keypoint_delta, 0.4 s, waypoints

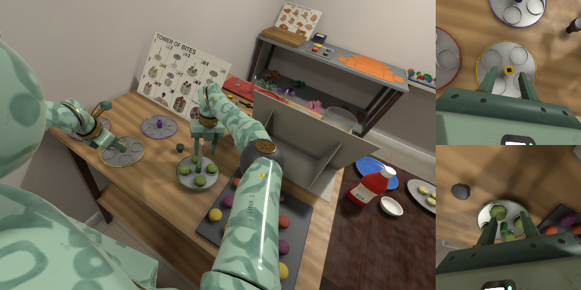R 39 538 502, 2 99 -16, 99 1 16, 49. L -268 560 508, 28 87 41, 81 1 -59, 46. Base. Camera 605, 11 70 71, 99 -16 0

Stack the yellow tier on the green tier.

R564487444500502512500502512 L506518508501499501501499501 B500500500
